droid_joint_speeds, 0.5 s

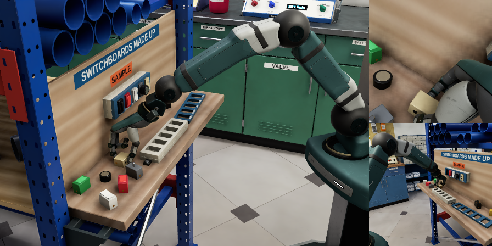R joints 14 32 90 17 31, 714 -138 877, 21 26 -94, 78 -62 0, 15, tips 16 25 124, 15 67 125, 7 44 69. Torso joints 470. Base. Camera 910 936 1551, -30 -83 -47, -94 34 -1

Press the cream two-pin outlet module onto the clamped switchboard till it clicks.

[-0.02, 0.08, -0.22, 0.25, -0.69, 1.00, 0.000, 0.000, 0.000, 0.000, 0.000, 0.000, 0.000, 0.000, 0.000, 0.000, 0.000, 0.000, 0.000]
